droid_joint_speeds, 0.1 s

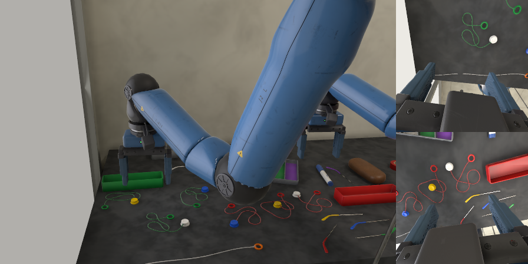R joints -25 29 78 0 -107 25, 549 7 173, 0 0 -100, 0 -100 0, 94. L joints 39 16 99 0 -114 -39, 420 491 173, 0 0 -100, 0 -100 0, 94. Torso joints 773. Base. Camera -349 408 582, 93 -5 -35, -6 -100 0

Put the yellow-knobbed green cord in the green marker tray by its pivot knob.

[0.01, 0.01, -0.02, 0.00, 0.01, -0.01, 0.00, -0.01, 0.00, -0.01, 0.00, 0.00, 0.01, 0.00, 0.000, 0.094, 0.057, 0.00]
